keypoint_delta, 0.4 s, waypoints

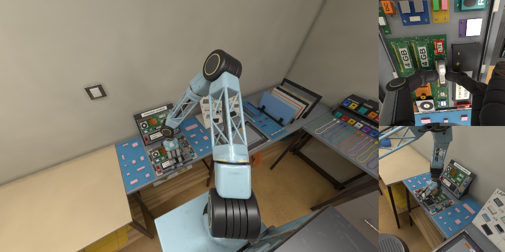R -125 916 589, 2 100 -3, 36 -4 -93, 12, tips 0 -19 158, 30 122 159, 0 16 160, -30 124 157. Base. Camera 934, 0 72 69, 100 0 0

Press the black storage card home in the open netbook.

R495502493503500494489502515t500506500i500503497m500492500r500499500 B500500500
